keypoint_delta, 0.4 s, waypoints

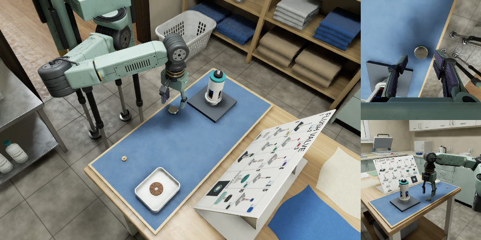R 9 730 640, 0 100 -1, -88 1 48, 62. Base. Camera 804, 4 80 60, 100 -5 0

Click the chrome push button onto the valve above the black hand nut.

R499508499500501501500501500 B500500500
